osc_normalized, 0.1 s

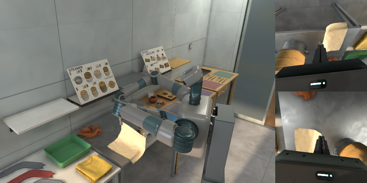R 643 -282 139, -1 -4 -100, -34 -94 4, 2. L 401 -196 137, 50 -18 -85, 28 96 -4, 2. Base. Camera -7 1148 1126, 31 -86 -40, -94 -34 1

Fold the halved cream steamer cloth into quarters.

[0.003, -0.008, 0.000, 0.000, 0.000, 0.000, 0.99, 0.004, -0.008, -0.005, 0.007, -0.003, -0.004, 1.00, 0.000, 0.000, 0.000]
